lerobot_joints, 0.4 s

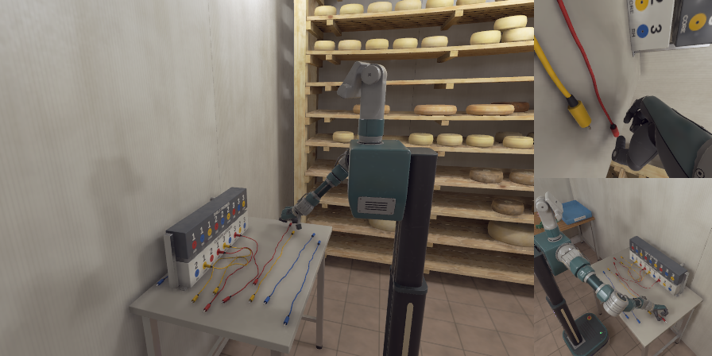R joints 12 75 -59 86 -9 -45 64, 411 -598 21, -4 -70 -72, 100 -5 0, 14, tips 17 27 106, 17 68 108, 6 44 74, -10 40 66, -21 39 60. Torso joints 801. Base. Camera 121 1009 733, 24 -93 -27, -97 -25 -2
{"j1.pos": 12.2, "j2.pos": 75.5, "j3.pos": -58.5, "j4.pos": 85.9, "j5.pos": -9.2, "j6.pos": -44.5, "j7.pos": 63.8, "grip.pos": 14, "thumb_x.pos": 17.1, "thumb_y.pos": 26.9, "thumb_z.pos": 106.1, "index_x.pos": 17.2, "index_y.pos": 67.7, "index_z.pos": 107.7, "middle_x.pos": 5.9, "middle_y.pos": 43.5, "middle_z.pos": 73.6, "ring_x.pos": -10.0, "ring_y.pos": 40.2, "ring_z.pos": 66.0, "little_x.pos": -21.5, "little_y.pos": 39.4, "little_z.pos": 59.8, "t1.pos": 801.5, "forward.pos": 0.0, "left.pos": 0.0, "turn_left.pos": 0.0}

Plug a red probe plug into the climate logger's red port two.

{"j1.pos": 12.0, "j2.pos": 74.3, "j3.pos": -58.4, "j4.pos": 84.4, "j5.pos": -10.1, "j6.pos": -44.4, "j7.pos": 64.6, "grip.pos": 14, "thumb_x.pos": 17.6, "thumb_y.pos": 26.8, "thumb_z.pos": 107.0, "index_x.pos": 17.0, "index_y.pos": 68.1, "index_z.pos": 107.6, "middle_x.pos": 5.8, "middle_y.pos": 43.7, "middle_z.pos": 73.9, "ring_x.pos": -10.0, "ring_y.pos": 40.2, "ring_z.pos": 66.1, "little_x.pos": -21.7, "little_y.pos": 39.6, "little_z.pos": 59.3, "t1.pos": 801.4, "forward.pos": 0.2, "left.pos": 0.0, "turn_left.pos": 0.0}
